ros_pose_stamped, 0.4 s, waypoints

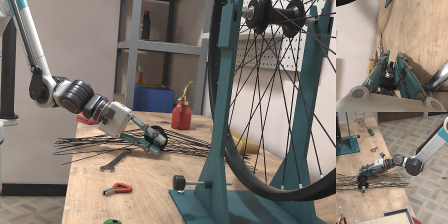R 778 123 38, 82 41 -41, -33 -27 -91, 20. Camera 1302 -673 275, -52 84 -15, 84 54 10
pose: {position: {x: 0.7778, y: 0.1229, z: 0.0380}, orientation: {x: -0.735, y: 0.408, z: -0.307, w: 0.446}}
gripper: {position: 0.0203}

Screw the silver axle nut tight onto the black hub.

pose: {position: {x: 0.7774, y: 0.1235, z: 0.0379}, orientation: {x: -0.738, y: 0.408, z: -0.305, w: 0.442}}
gripper: {position: 0.0002}
